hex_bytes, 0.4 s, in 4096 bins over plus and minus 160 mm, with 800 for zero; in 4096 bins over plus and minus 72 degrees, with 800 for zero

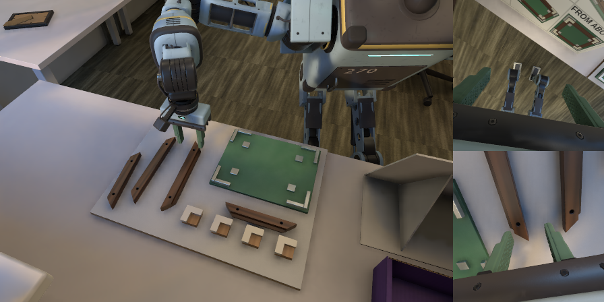R -106 579 519, 0 100 0, -95 0 30, 48. L 521 372 456, 0 100 0, -100 0 0, 110. Base. Camera 628, -1 77 64, 100 2 0

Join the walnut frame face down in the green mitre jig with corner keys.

B467508017E97F78208FF800800800800800800000800800800
